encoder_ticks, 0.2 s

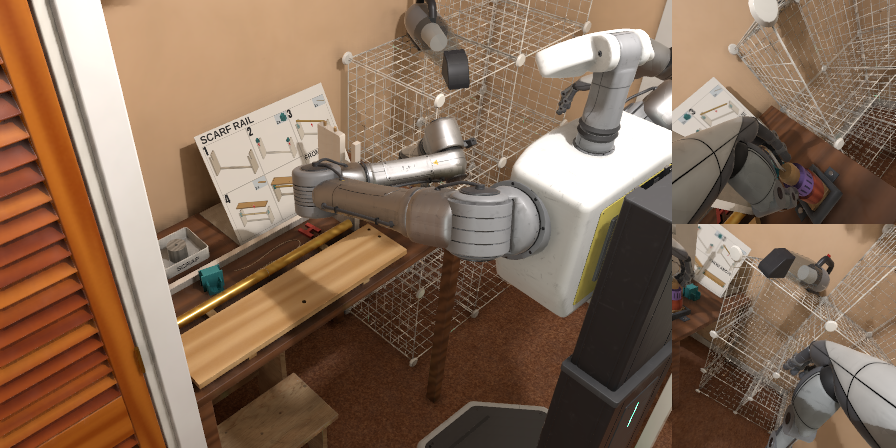R joints 34 139 -81 131 -30 5 136, 355 -511 240, 0 0 -100, 100 0 0, 104, tips 9 -10 133, 25 112 135, 7 113 135, -11 113 131. L joints 71 24 -83 119 33 -91 97, 533 -95 122, 0 0 -100, -98 21 0, 36, tips 14 -25 134, 25 -77 135, 7 -77 135, -11 -78 132. Torso joints 710. Base. Camera -406 933 1107, 61 -49 -63, -63 -77 -1
2439,3625,1125,3536,1702,2104,3598,104,9,-10,133,25,112,135,7,113,135,-11,113,131,2859,2324,1098,3398,2422,1017,3157,36,14,-25,134,25,-77,135,7,-77,135,-11,-78,132,710,0,0,2048

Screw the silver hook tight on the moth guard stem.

2439,3625,1125,3536,1702,2104,3598,104,9,-10,133,25,112,135,7,113,135,-11,113,131,2860,2324,1098,3398,2422,1016,3156,32,15,-28,134,25,-74,135,7,-73,135,-11,-73,132,710,0,0,2048
